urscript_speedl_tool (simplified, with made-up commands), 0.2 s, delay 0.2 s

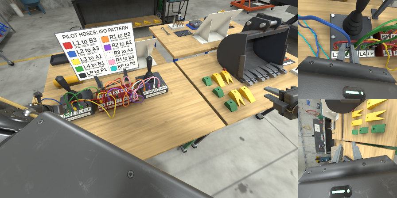R 521 388 327, 4 44 90, 42 81 -41, 27. L -507 577 372, -10 75 66, 99 1 14, 13. Base. Head 25 53. Camera 694, 0 80 60, 100 0 0

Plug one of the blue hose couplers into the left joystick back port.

right: speedl(in_tool([0.000, 0.000, 0.000, 0.00, 0.00, 0.00]), a=5)
right: rq_move(192)
left: speedl(in_tool([-0.063, 0.013, 0.003, 0.00, 0.00, 0.00]), a=5)
left: rq_move(254)
set_base([0.000, 0.000, 0.00])
set_head([0.00, 0.00])
